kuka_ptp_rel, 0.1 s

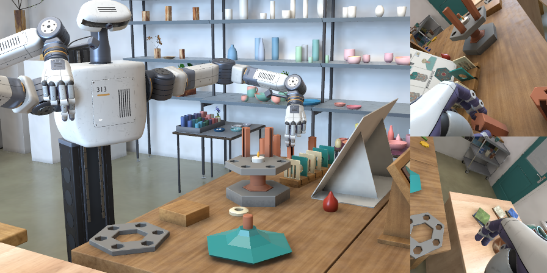R joints 126 69 -90 123 -97 100 -109, 452 -312 319, 0 0 -100, 93 -36 0, 67, tips 15 6 124, 24 88 125, 7 88 126, -10 41 66, -21 39 59. L joints 69 102 -79 85 130 -68 -74, 382 584 94, 0 1 -100, -67 74 1, 20, tips 15 -28 124, 24 -63 125, 6 -63 125, -10 -40 63, -21 -39 56. Torso joints 615. Base. Camera 1775 -895 547, -77 60 -21, 62 79 -2

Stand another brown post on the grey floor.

R: PTP_REL {A1 0.00, A2 0.05, A3 0.00, A4 0.01, A5 0.00, A6 -0.01, A7 -0.03}
R: GRIP(67.7)
L: PTP_REL {A1 0.16, A2 0.12, A3 0.72, A4 0.35, A5 -0.37, A6 -0.52, A7 0.78}
L: GRIP(5.9)
L: SET_thumb({thumb_x 0.0, thumb_y 2.0, thumb_z 0.5})
L: SET_index({index_x 0.2, index_y -1.3, index_z 0.9})
L: SET_middle({middle_x 0.5, middle_y -1.0, middle_z 0.7})
L: SET_ring({ring_x 0.1, ring_y 0.1, ring_z -1.3})
